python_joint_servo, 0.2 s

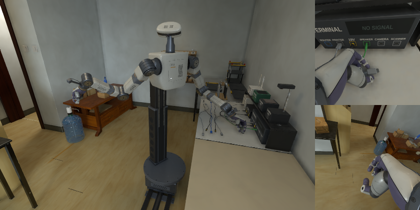R joints -44 15 103 109 8 -106 87, -191 -692 288, 5 -33 -94, -99 -13 0, 11, tips 17 28 106, 17 66 108, 7 43 74, -10 40 66, -21 39 59. L joints -4 34 -12 92 -5 -47 99, 525 394 16, 44 -25 -87, -50 -87 0, 14, tips 14 -26 125, 15 -65 126, 6 -44 65, -10 -42 58, -21 -41 52. Torso joints 831. Base. Camera 1029 -828 719, -75 54 -39, 59 81 -1
right.servo_j([-0.767, 0.264, 1.805, 1.902, 0.142, -1.842, 1.517])
right.gripper.move(0.011)
right.move_thumb(0.017, 0.028, 0.106)
right.move_index(0.017, 0.066, 0.108)
right.move_middle(0.007, 0.043, 0.074)
right.move_ring(-0.010, 0.040, 0.066)
right.move_little(-0.021, 0.039, 0.059)
left.servo_j([-0.077, 0.591, -0.215, 1.606, -0.088, -0.826, 1.732])
left.gripper.move(0.014)
left.move_thumb(0.014, -0.026, 0.125)
left.move_index(0.015, -0.065, 0.126)
left.move_middle(0.006, -0.044, 0.065)
left.move_ring(-0.010, -0.042, 0.058)
left.move_little(-0.021, -0.041, 0.052)
torso.move(0.831)
base.move(0.000, 0.000, 0.000)

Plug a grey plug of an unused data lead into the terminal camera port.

right.gripper.move(0.012)
right.move_index(0.018, 0.066, 0.108)
right.move_ring(-0.010, 0.041, 0.066)
left.move_thumb(0.015, -0.029, 0.125)
left.move_index(0.015, -0.064, 0.125)
left.move_middle(0.006, -0.044, 0.072)
left.move_ring(-0.010, -0.041, 0.064)
left.move_little(-0.022, -0.039, 0.058)
